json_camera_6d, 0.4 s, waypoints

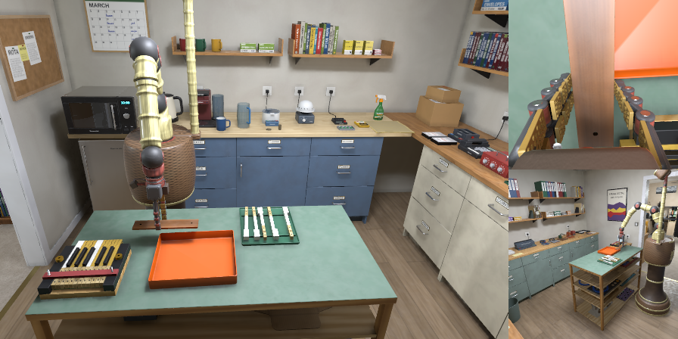R -381 206 1326, -3 91 42, 9 42 -90, 55. Base. Camera 853, 2 -91 -42
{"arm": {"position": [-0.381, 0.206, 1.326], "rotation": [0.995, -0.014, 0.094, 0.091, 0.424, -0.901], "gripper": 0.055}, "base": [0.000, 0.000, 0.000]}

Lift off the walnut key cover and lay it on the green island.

{"arm": {"position": [-0.323, 0.219, 1.408], "rotation": [0.996, -0.015, 0.084, 0.082, 0.434, -0.897], "gripper": 0.045}, "base": [0.000, 0.000, 0.000]}
